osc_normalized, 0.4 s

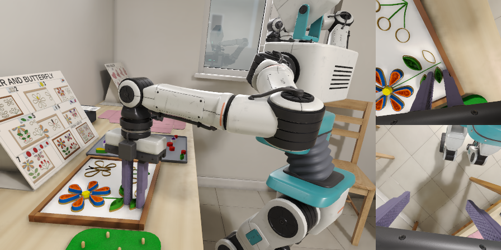R 312 -203 273, 0 0 -100, 0 100 0, 128. L 121 604 27, 0 0 -100, -86 -51 0, 22. Base. Camera -318 856 370, 71 -65 -28, -65 -75 9

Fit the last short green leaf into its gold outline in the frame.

[0.000, 0.000, 0.000, 0.000, 0.000, 0.000, -1.00, 0.089, -0.156, 0.187, 0.003, -0.001, 0.014, 0.66, 0.000, 0.000, 0.000]
